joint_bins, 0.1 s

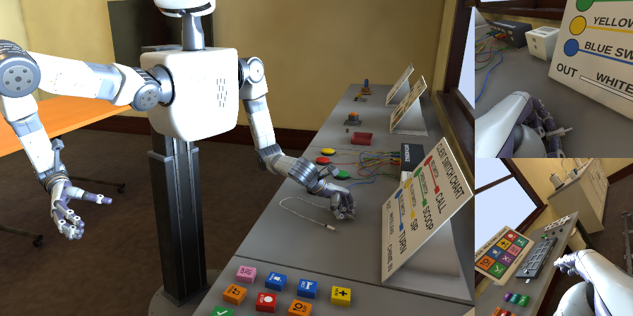R joints -24 111 -88 128 95 98 67, 208 -467 195, 81 50 -31, 52 -86 -5, 96, tips 15 -12 123, 21 106 124, 4 106 125, -13 107 122, -28 104 102. L joints 6 11 -29 104 -32 -94 119, 514 216 6, 49 -5 -87, -9 -100 0, 1, tips 18 -34 106, 19 -57 107, 6 -43 71, -10 -40 63, -21 -39 57. Torso joints 701. Base. Camera 1022 -786 620, -66 66 -35, 71 70 -3

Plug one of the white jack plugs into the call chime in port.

128 128 128 128 128 128 128 255 128 128 128 128 128 128 128 128 128 128 128 128 128 128 128 130 128 128 133 129 122 124 0 128 128 128 128 128 128 128 128 128 128 128 128 128 128 128 128 128 128 128
